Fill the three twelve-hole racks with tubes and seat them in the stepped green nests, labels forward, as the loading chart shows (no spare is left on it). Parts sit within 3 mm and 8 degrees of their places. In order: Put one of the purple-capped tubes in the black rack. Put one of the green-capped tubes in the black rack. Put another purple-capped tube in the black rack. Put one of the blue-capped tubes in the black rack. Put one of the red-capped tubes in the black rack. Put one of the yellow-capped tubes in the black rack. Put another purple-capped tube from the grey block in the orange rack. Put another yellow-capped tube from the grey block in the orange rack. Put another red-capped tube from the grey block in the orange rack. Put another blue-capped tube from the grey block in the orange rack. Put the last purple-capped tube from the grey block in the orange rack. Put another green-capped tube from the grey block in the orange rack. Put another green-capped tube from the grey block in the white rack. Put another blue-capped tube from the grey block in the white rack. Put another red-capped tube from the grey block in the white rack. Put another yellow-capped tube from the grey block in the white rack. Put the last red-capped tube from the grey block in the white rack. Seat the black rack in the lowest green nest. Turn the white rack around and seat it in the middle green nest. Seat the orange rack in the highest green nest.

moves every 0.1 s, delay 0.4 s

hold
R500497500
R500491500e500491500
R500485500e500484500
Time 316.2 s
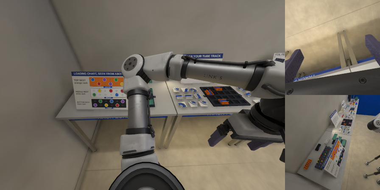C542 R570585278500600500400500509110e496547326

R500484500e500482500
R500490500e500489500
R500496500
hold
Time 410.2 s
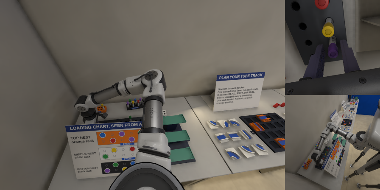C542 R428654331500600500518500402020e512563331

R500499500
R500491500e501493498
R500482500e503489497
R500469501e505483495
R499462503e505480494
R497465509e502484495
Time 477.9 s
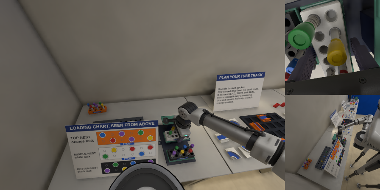C542 R552649316503600500488500599062e591561241

R497454502e495485493
R491455508500499500500e499496502
R483463516e500498517
R472478526e498494538
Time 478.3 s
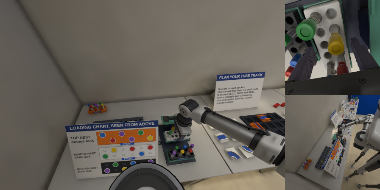C542 R552638316503600500488500599062e590557239

R463492534499500501504e496494553
R457502537
R456506537
R454508536500499500500
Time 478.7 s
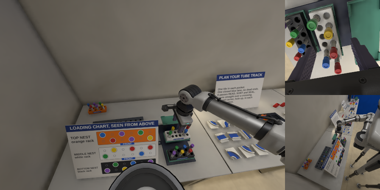C542 R544625324503600500487500599062e589554245

R453508534
R452508533501499501500e478503555
R452508531e474503552
R451507530500499501500e472505550
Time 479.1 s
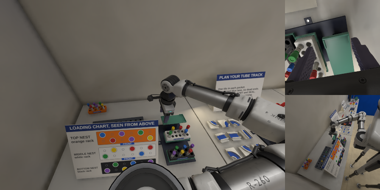C542 R525628340503600499486501599066e584554271

R450508529e469507548
R450508528e466507545
R449508526e464508542
R448507524e462509539
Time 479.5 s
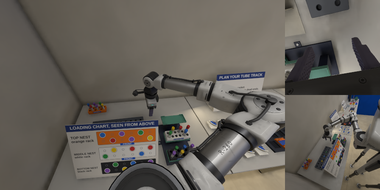C542 R508630351502600500485501599066e574556293

R447507522501499501500e458509537
R447508521e458510533
R446508520500499501500e456510530
R446508518e453511528
